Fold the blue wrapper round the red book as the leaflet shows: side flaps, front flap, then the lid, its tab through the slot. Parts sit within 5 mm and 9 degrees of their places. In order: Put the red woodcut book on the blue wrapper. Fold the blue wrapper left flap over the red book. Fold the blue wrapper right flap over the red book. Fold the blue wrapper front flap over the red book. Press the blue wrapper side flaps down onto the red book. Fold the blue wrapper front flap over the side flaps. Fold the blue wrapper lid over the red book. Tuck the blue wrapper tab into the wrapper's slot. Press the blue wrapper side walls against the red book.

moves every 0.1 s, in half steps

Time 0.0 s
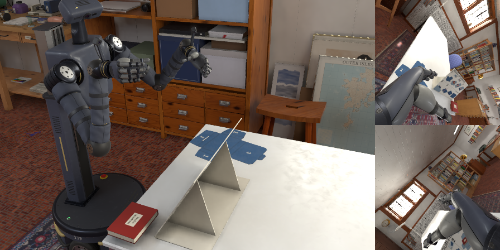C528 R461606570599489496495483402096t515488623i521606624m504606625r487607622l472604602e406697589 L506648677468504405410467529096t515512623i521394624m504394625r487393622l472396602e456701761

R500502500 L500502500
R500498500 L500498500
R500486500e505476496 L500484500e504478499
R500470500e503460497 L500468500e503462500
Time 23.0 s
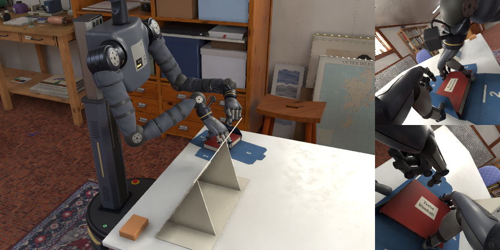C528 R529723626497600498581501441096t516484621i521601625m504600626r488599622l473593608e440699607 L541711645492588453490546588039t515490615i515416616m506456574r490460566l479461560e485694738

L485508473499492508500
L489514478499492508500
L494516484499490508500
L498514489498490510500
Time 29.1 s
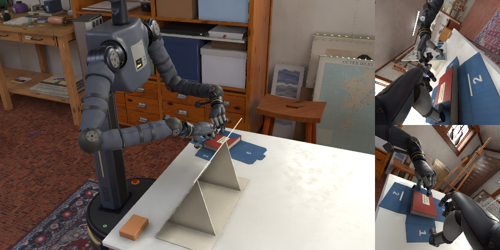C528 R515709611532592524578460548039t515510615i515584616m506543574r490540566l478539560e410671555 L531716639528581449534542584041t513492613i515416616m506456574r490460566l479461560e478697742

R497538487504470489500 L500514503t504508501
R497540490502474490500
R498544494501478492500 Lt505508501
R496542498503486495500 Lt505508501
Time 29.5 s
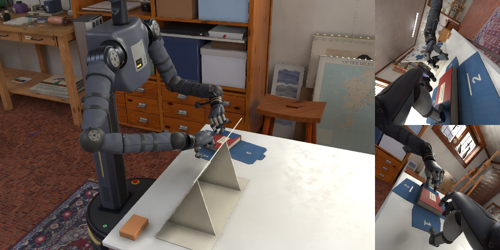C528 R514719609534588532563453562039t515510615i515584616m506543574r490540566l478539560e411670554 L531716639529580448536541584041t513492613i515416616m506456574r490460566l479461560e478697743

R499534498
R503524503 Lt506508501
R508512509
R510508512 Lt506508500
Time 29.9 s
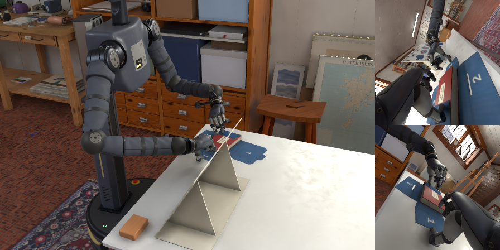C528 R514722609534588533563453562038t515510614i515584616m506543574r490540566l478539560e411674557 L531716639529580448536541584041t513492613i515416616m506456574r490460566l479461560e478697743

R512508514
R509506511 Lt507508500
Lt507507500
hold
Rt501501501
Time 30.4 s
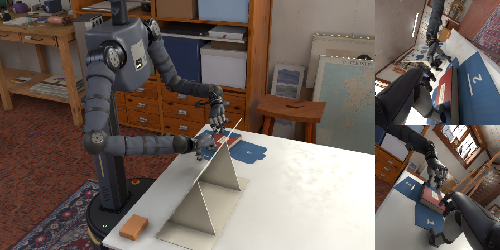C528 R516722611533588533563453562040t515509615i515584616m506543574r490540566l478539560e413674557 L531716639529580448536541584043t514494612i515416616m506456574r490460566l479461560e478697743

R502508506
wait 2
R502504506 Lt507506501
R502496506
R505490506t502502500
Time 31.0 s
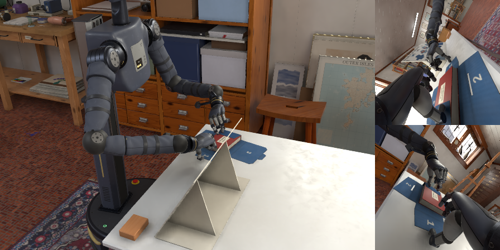C528 R516721611533588533563453562041t514508616i515584616m506543574r490540566l478539560e413674556 L531716639529580448536541584043t514494612i515416616m506456574r490460566l479461560e478697743

R505486506
R504484507t502504499 Lt507506500
R506482510
R509482513t502504499
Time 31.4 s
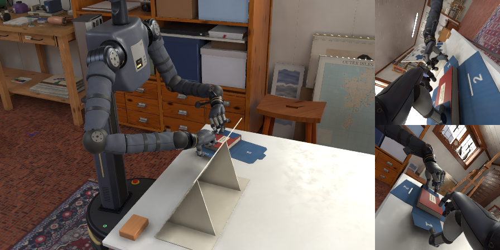C528 R516717612533588533563453562040t515509615i515584616m506543574r490540566l478539560e414672555 L531716639529580448536541584044t515495611i515416616m506456574r490460566l479461560e478697743

R509484513500500500500
R510486515t501504499 Lt507504501
R511488516
R503498503
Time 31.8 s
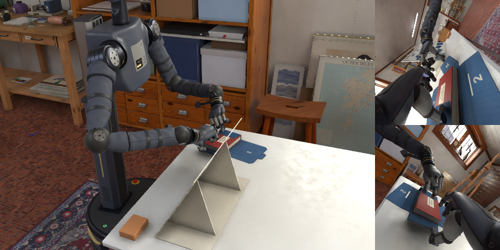C528 R518713614533588533563453562037t515511614i515584616m506543574r490540566l478539560e416671554 L531716639529580448536541584044t515495611i515416616m506456574r490460566l479461560e478697743

R490508485t501501500
R487520472 Lt506504501
R497528469t500499500
R512532474t499498500
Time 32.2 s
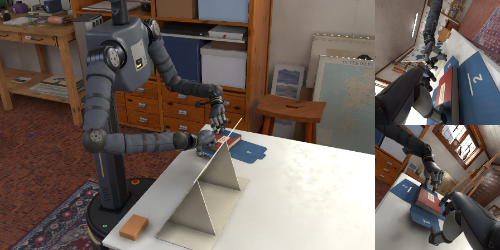C528 R516718608534588533563453562037t516512614i515584616m506543574r490540566l478539560e413672555 L531716639529580448536541584044t515495611i515416616m506456574r490460566l479461560e478697743

R521530485
R520522496 Lt506504500
R516510507
R513500515
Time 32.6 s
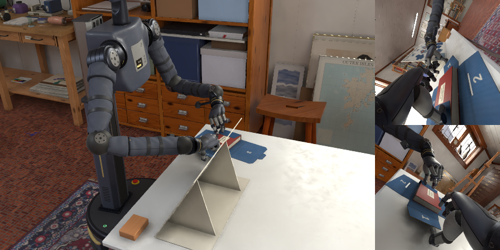C528 R520721608533588533563453562038t515510614i515584616m506543574r490540566l478539560e416675557 L531716639529580448536541584044t515495611i515416616m506456574r490460566l479461560e478697743

R511492516 L498514501
R514484517
R517482517501500502500 Lt505504501
R517480520503500503500
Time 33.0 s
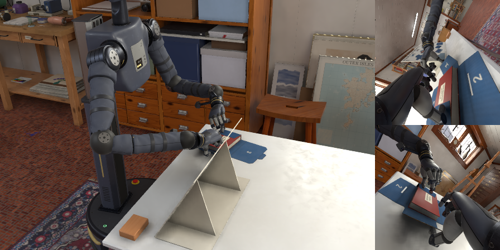C528 R523717612533588533563453562039t515510614i515584616m506543574r490540566l478539560e419675557 L531716639529580448536541584044t515495611i515416616m506456574r490460566l479461560e478697743

R520478523503500503500e526488491
R522478526503500503500 Lt504503501
R525480529504500502500t500500501
R526486530504500502500
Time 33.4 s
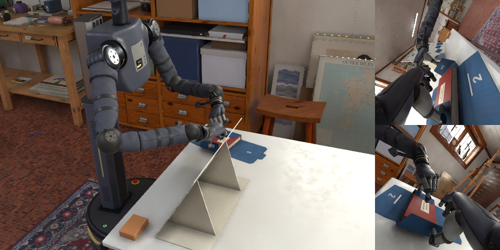C528 R528712618531588536564453561039t515509615i515584616m506543574r490540566l478539560e425674557 L531716639529580448536541584044t514495611i515416616m506456574r490460566l479461560e478697743

R526494530503500503500
R525502529503500503500 Lt504504501
R523508527503500503500
R520512523503500503500t500501500
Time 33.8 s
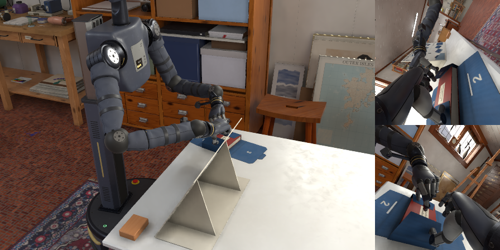C528 R532711624529588537565453560039t515509615i515584616m506543574r490540566l478539560e432676560 L531716639529580448536541584044t514495611i515416616m506456574r490460566l479461560e478697743

R516514515503500503500 Lt504504501
R512514511503500503500 Lt503504501
R509516508504500502500
R505516506t501501499
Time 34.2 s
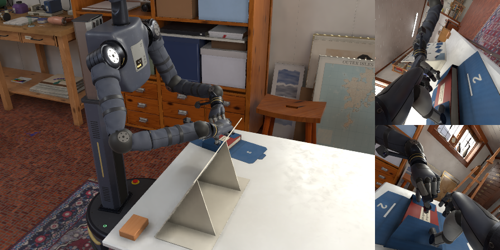C528 R535714627527588540566453559039t515510615i515584616m506543574r490540566l478539560e435678563 L531716639529580448536541584044t513495611i515416616m506456574r490460566l479461560e478697743

R504518505
R504520502
R503520500
R502516499
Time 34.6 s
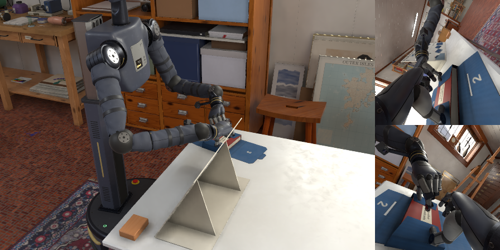C528 R535716627528588539566453559037t516512613i515584616m506543574r490540566l478539560e435679564 L531716639529580448536541584044t513495611i515416616m506456574r490460566l479461560e478697743

hold
Rt499497502
hold
R501514502501500502500t499495503i500502502
R505504503499496508500t498490509i500507509
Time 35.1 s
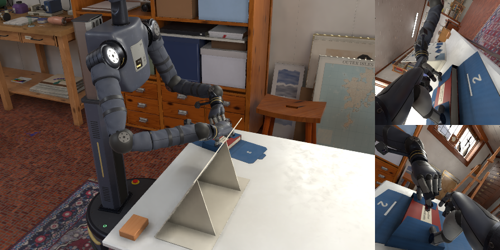C528 R535716627526588539567454559037t516512615i515585617m506543574r490540566l478539560e435679564 L531716639529580448536541584044t513495611i515416616m506456574r490460566l479461560e478697743

R511492507498492520500t497479510i500518509
R515494508498492528500t499476506i500518505 Lt505503501
R515508508495492531500t496478499i500512499
R512518505495492531500t500480495
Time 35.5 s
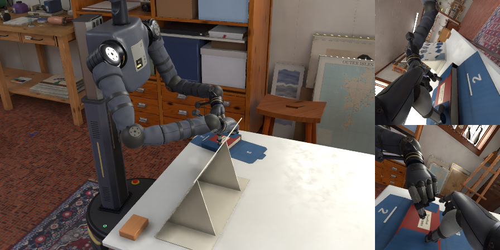C528 R538714629505593537570470564064t514494625i515604624m506543574r490540566l478539560e446674564 L531716639529580448536541584043t513494611i515416616m506456574r490460566l479461560e478697743

R510520505496492530500t501485494
R508520506495490528500t501488495
R508520506495488528500t502492497
R507520508491490526500t502498500
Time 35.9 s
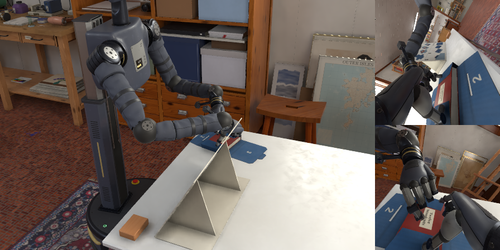C528 R538717631482593533570488571077t517481620i515603624m506543574r490540566l478539560e457671569 L531716639529580448536541584043t513494611i515416616m506456574r490460566l479461560e478697743

R505520509484490521500t501503501
R502518506485492513500t503506502 L500504500
R501516502t503507502 L500494500
R499516498t499507503 L500476500
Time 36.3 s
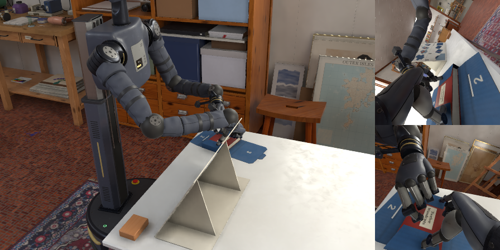C528 R539719631474593525567499574074t519485621i516605624m506543574r490540566l478539560e464669572 L531716639529581448536541584046t516497612i515416616m506456574r490460566l479461560e478697743

Rt498506502e503494497 L501460502
Rt499506502 L503468500t499495503
Rt499506502 Lt498493503
hold
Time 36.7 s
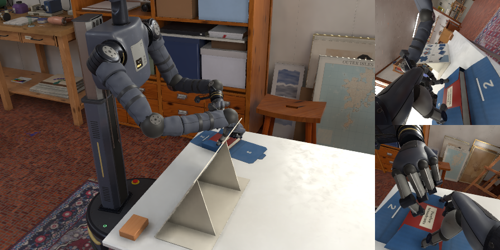C528 R539719631474593525567499574073t520487622i516606624m506543574r490540566l478539560e464668572 L531709639529580448536541584041t516492615i515416616m506456574r490460566l479461560e480696743

Rt498506502
Rt499506502 Lt499499500
Rt500506502
Rt501507502i498501500
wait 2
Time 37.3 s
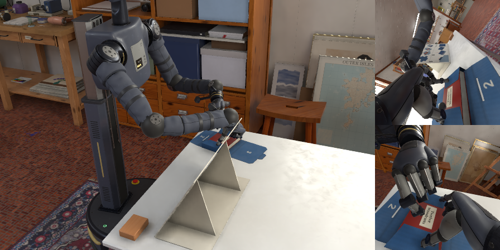C528 R539719631473593524567500574074t521487622i516607623m506543574r490540566l478539560e464668572 L531709639529580448536542584039t515490615i515416616m506456574r490460566l479461560e480696743

Rt500508502
Rt500507502i497498501
Rt499506501i497497501
Rt498505500 L507504499500498503500
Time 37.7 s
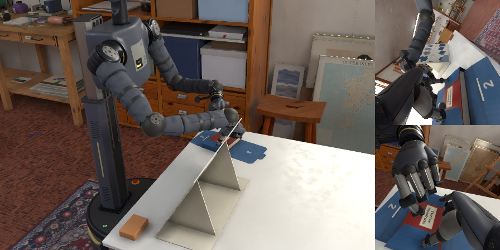C528 R539719631473593524567500575074t521487622i515608623m506543574r490540566l478539560e464668572 L531709639529580448536542584039t515490615i515416616m506456574r490460566l479461560e480696743

Ri498497501 L530504498498488510500e503502485
Rt499504500i498497501 L545504501497476515500e499504480
Rt500503501i498496501 L527508516498472520500e483508499
L497514534497470521500
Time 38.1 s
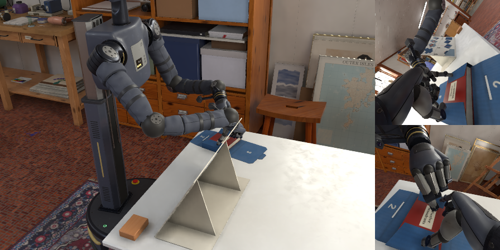C528 R539719631473593524567500575072t521488622i515607623m506543574r490540566l478539560e465668572 L537710641527583451519546587039t515490615i515416616m506456574r490460566l479461560e479697741

Rt500504501i498496501 L473514539497470521500
Rt499504501 L455514533497470521500
Rt498504500 L448516529497470521500
Rt497504500 L447518527497470521500e406512504
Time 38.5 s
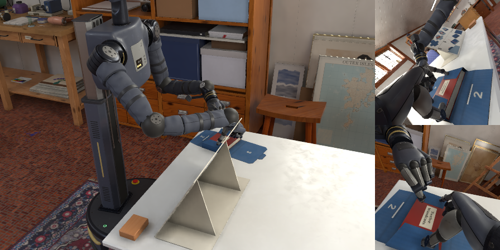C528 R539719631473593524567500575072t521488622i515606623m506543574r490540566l478539560e464668572 L528712649524586454491549587039t515490615i515416616m506456574r490460566l479461560e462700746

Ri499496501 L448520526497472521500e401508495
R497516500t496504501 L451524526496472520500e405502494
Rt496503501 L456530522497476515500e427494510
Rt495503501i499495502 L463532516499484511500e452490520
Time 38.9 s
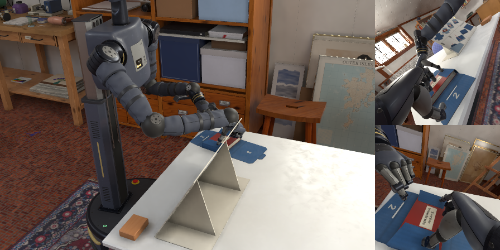C528 R539719632473593524567500574071t520488622i515606623m506543574r490540566l478539560e464668572 L518716654521587456468548582039t515490615i515416616m506456574r490460566l479461560e443700747

Rt495504501 L477530510500492506500e475492516
L488528505e488496510
Rt495504501i500496501 L502520499501500502500
Rt494504500 L508510493
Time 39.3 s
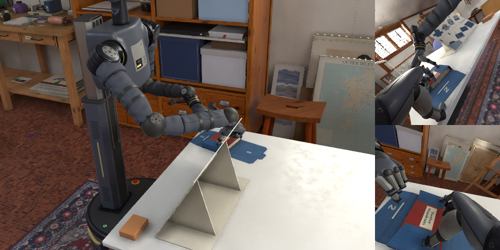C528 R539718632473593524567500574071t519488622i515605624m506543574r490540566l478539560e464668572 L513722656520588457462547580039t515490615i515416616m506456574r490460566l479461560e439699750

Rt493504500 L511506491
L512506492
Rt492504500 L509506495
hold
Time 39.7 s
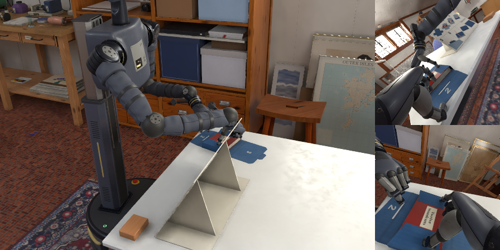C528 R539718632473593524567500574071t519489622i514606623m506543574r490540566l478539560e464668572 L515722655520589458462546580040t516491615i515416616m506456574r490460566l479461560e441700748

hold
Rt492503501i501494502
Ri501493502 Lt498499501
Rt491504500i501492502
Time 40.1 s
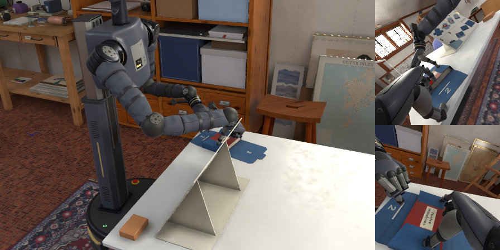C528 R539718632473593524568500574070t518489622i515605624m506543574r490540566l478539560e464668572 L515722655520589458462546580040t516491615i515416616m506456574r490460566l479461560e441700748

Ri501492502
Rt490505500i501491502 Lt497498500
Ri501491502
Ri501490502
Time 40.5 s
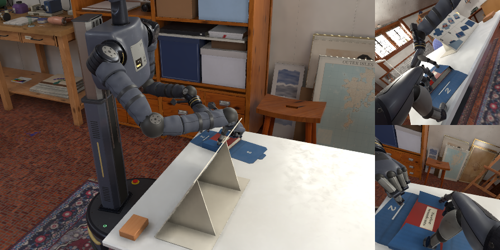C528 R539718632474593525568500574068t517489622i515602624m506543574r490540566l478539560e464668572 L515722655520589458462546580040t516491615i515416616m506456574r490460566l479461560e441700748

Rt491504500i501490503 Lt497498500
Rt491504500i501490503
hold
Lt497498500
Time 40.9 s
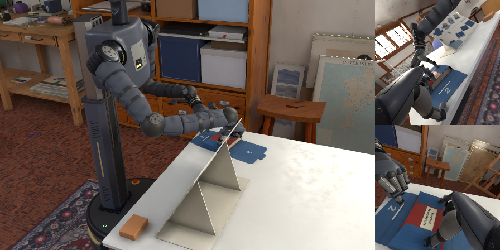C528 R539718632474593525568499573066t516490622i516599626m506543574r490540566l478539560e464668572 L515722655520589458462546580040t516490615i515416616m506456574r490460566l479461560e441700748

Rt491503500
Ri500493501
Ri499494501 Lt497498500
hold
Rt491504500i499495501
Rt492504500 Lt497498500
Rt492503500
hold
Rt492503499i499496500 L507506496
hold
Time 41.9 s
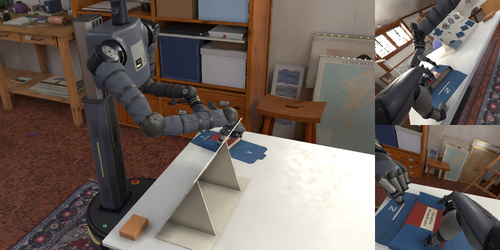C528 R539718632474593525568499574065t515490623i515598626m506543574r490540566l478539560e464668572 L515722655520589458462546580039t515490615i515416616m506456574r490460566l479461560e441700748

hold
Ri500495501
Rt493504501 Lt497498500
Ri500494502
Ri500493502 Lt496498500
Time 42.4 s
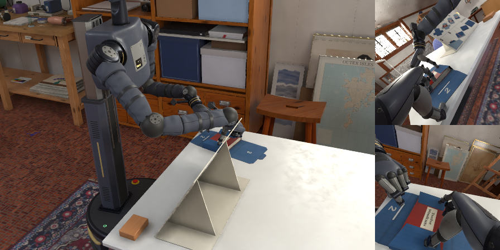C528 R539718632474593525568499574066t515490623i515598625m506543574r490540566l478539560e464668572 L515722655520589458462546580039t515490615i515416616m506456574r490460566l479461560e441700748

Rt493503500
L507504496
L506496498
L507488496
